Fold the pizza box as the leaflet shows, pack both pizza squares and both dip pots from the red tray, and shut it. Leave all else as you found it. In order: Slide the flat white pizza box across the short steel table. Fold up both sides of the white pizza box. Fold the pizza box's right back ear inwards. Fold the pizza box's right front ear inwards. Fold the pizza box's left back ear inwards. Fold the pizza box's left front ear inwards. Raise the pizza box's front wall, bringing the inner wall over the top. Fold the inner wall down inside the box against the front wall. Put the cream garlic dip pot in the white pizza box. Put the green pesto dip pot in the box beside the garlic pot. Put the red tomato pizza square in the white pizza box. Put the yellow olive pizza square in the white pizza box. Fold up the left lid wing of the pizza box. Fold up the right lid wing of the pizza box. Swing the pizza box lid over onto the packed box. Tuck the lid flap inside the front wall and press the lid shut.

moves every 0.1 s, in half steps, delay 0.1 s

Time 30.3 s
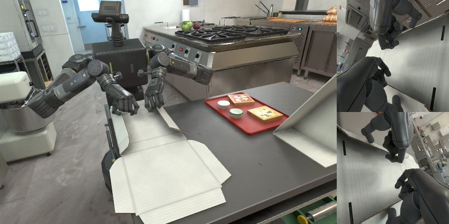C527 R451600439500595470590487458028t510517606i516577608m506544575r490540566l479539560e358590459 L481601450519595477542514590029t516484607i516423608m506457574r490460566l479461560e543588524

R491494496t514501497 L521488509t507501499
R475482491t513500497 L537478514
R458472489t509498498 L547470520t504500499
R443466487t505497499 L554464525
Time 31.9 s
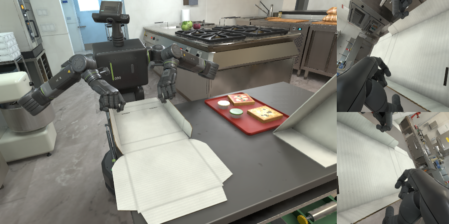C527 R439593434501596471590486458027t516518606i516577608m506544575r490540566l479539560e348587461 L495593455519595477542514590027t516482607i516423608m506457574r490460566l479461560e550584534

R499486498t499497502i499503501 L494478492505494504500t499503501i499498501
R500474491501502497500t499492509i499508509 L486458482509486509500t499508509i499492509
R503466476499504494500t499489515i499513518 L476456472512478514500t499511514i499487517
R505472463500506491500t501484515i500513515 L470476469516472517500t497516515i500484515
R508478455499508489500t498482509i500514507 L468494465518470520500t500517509i500486507
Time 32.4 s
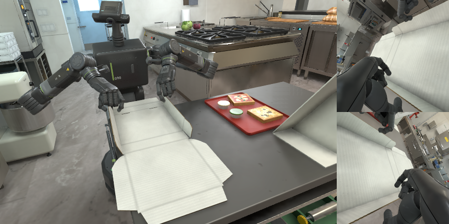C527 R439589432502596471589485457039t516510615i515586618m506544575r490540566l479539560e349585460 L493588452515597482534511593039t515490615i515415618m506457574r490460566l479461560e547580527

R508482451499508489500t503483502i501511500 L468504465518470520500t503517503i501486500
R507486449499508489500t500490499i500511498 L470522466517470518500t502510500
R507486449499508489500t500494499 L472542469513474516500t500506499i500495499
R508488451498508488500 L483566482508482511500
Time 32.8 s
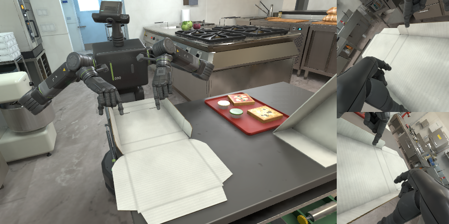C527 R441586423507595470585479453067t517490624i515602624m506544575r490540566l479539560e351585459 L486589445505600496514503599069t517510624i515395624m506457574r490460566l479461560e539579518

R509488450496508488500i500501500 L492580493
R509488450496508488500 L498572501e506536515
R509488450499510489500 L499552503
R508488451498510488500 L502526504
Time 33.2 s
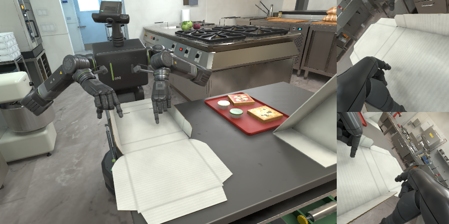C527 R443584413512594469581472449072t515488623i515606623m506544575r490540566l479539560e353586459 L484602443500600500506500600071t515512623i515394624m506457574r490460566l479461560e537586518

R509488450498508488500e514498497 L502514504
R509492448498508488500
R510490447499508489500 Li501500500
R509490450499508489500
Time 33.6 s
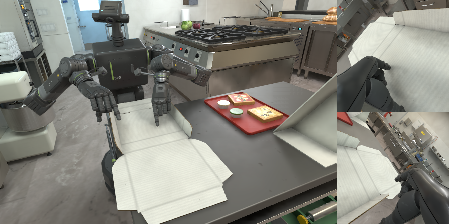C527 R445582403518593467576466444072t515488623i515606624m506544575r490540566l479539560e356585458 L484604443500600500506501600073t515513623i515394624m506457574r490460566l479461560e538587518

R509488450498508488500 Lt500498501
R509488448498510488500
R509490450496510488500
R509488448497508490500 Lt500497501
